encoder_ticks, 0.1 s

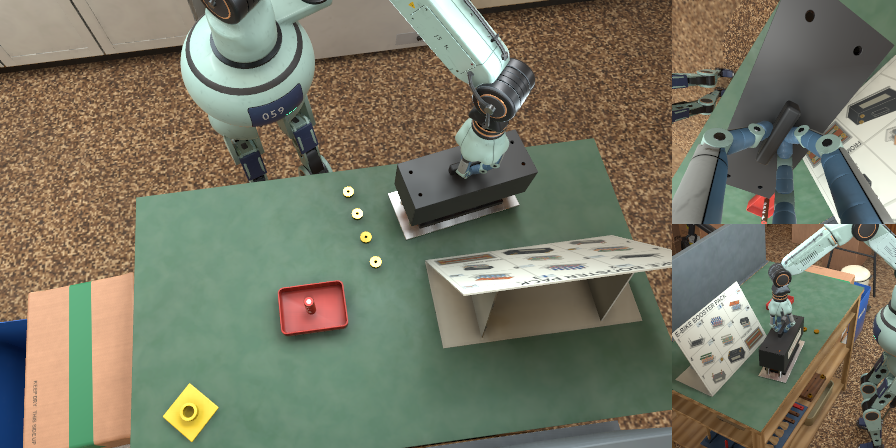R joints -23 38 82 -1 57 38, 533 230 173, -1 1 -100, 97 -25 -1, 7, tips 0 -22 146, 6 4 145, -4 4 145. Torso joints 321. Base. Camera 850 -241 1097, -35 18 -92, 51 86 -3
1785,2480,2979,2034,2693,2484,7,0,-22,146,6,4,145,-4,4,145,321,0,0,2048

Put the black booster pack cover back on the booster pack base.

1786,2500,2991,2034,2660,2483,22,0,3,132,-23,-14,119,24,-13,119,321,0,0,2048
